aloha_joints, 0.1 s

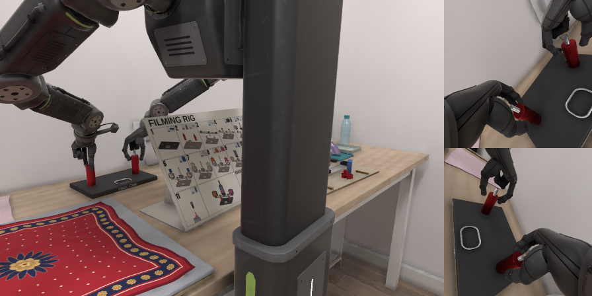R joints 71 28 -110 69 71 -22 18, 593 -108 80, -2 0 -100, 79 61 -2, 31, tips 12 17 105, 20 61 106, 5 61 105, -8 34 54, -18 33 48. L joints 59 24 -91 75 32 -48 61, 586 62 85, -1 0 -100, -97 23 1, 31, tips 12 -18 104, 20 -62 105, 5 -61 105, -8 -33 52, -18 -33 48. Torso joints 842. Base. Camera -361 460 356, 66 -72 -22, -74 -67 1
[1.038, 0.413, -1.593, 1.317, 0.550, -0.831, 1.072, 0.38, 0.012, -0.018, 0.104, 0.020, -0.062, 0.105, 0.005, -0.061, 0.105, -0.008, -0.033, 0.052, -0.018, -0.033, 0.048, 1.236, 0.495, -1.915, 1.211, 1.232, -0.383, 0.318, 0.39, 0.012, 0.017, 0.105, 0.020, 0.061, 0.106, 0.005, 0.061, 0.105, -0.008, 0.034, 0.054, -0.018, 0.033, 0.048, 0.842, 0.000, 0.000, 0.000]

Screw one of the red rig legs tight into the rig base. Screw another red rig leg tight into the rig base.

[0.983, 0.343, -1.519, 1.299, 0.403, -1.079, 1.376, 0.38, 0.012, -0.018, 0.104, 0.020, -0.061, 0.105, 0.005, -0.060, 0.106, -0.008, -0.034, 0.055, -0.017, -0.033, 0.050, 1.151, 0.482, -1.731, 1.056, 1.818, -0.499, -0.635, 0.37, 0.012, 0.019, 0.105, 0.020, 0.060, 0.106, 0.005, 0.061, 0.105, -0.008, 0.034, 0.055, -0.018, 0.033, 0.050, 0.842, 0.000, 0.000, 0.000]
